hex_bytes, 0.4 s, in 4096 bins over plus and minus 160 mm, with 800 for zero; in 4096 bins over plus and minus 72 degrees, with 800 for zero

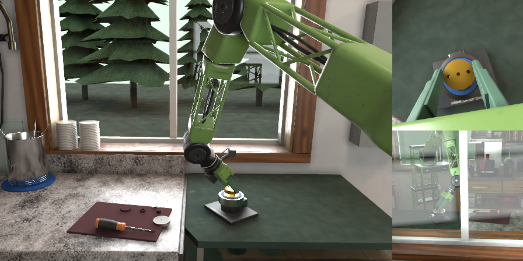R 140 483 1114, 56 75 35, 54 0 -84, 51. Base. Camera 581, 0 24 97, 100 -1 0

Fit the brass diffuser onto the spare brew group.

7CF80183C8008008009D1800800800
